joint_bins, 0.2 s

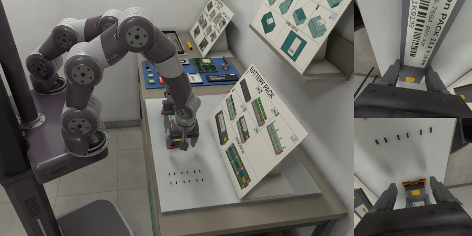R joints 27 12 32 113 37 29 -125, 361 -270 69, 13 27 -96, -90 43 0, 80. L joints -38 45 18 73 30 43 -100, 405 -178 42, -15 -31 -94, 90 -43 0, 59. Torso joints 687. Base. Camera -114 -884 781, 47 64 -61, 82 -57 4

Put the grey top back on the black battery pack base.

128 127 128 129 128 128 128 216 128 124 127 130 127 130 130 132 128 128 128 128
